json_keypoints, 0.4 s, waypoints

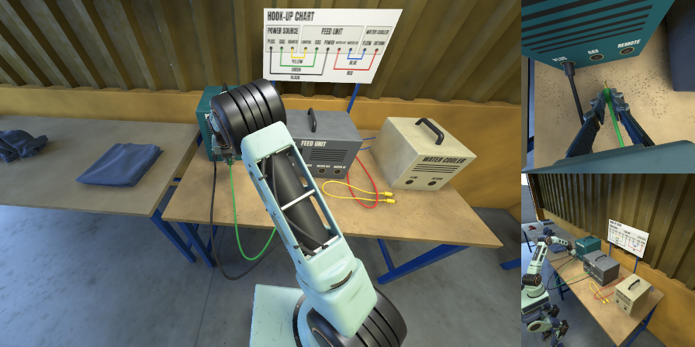R 608 352 94, 35 7 -94, 22 -98 0, 15. Base. Camera 0 143 662, 69 7 -72, 10 -100 0
{"arm": {"points": [566.6, 342.9, 206.3, 604.4, 368.7, 94.1, 612.0, 335.0, 94.2]}, "base": [0.0, 0.0, 0.000]}

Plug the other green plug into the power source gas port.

{"arm": {"points": [602.7, 367.4, 193.3, 643.4, 384.3, 81.2, 646.7, 364.6, 81.2]}}
